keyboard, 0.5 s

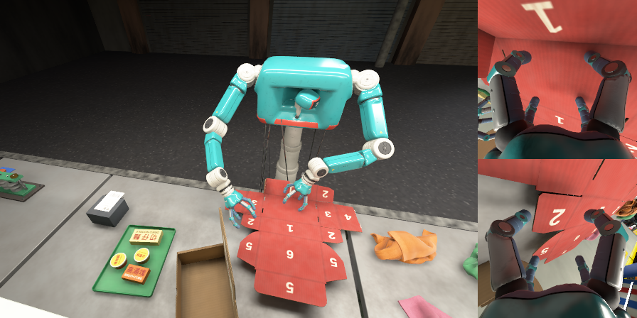R 23 765 563, 57 70 -43, 55 -72 -43, 100, tips 0 -57 123, 57 0 123, 0 57 123, -57 0 123. L 253 806 690, -41 91 -8, 78 39 49, 101, tips 0 57 123, 56 0 123, 0 -57 123, -57 0 123. Base. Camera 1619, -1 62 78, 100 1 0

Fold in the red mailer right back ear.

R> d1 f14 s1 L> x1 thumb 0 -1 1 ring 0 0 1
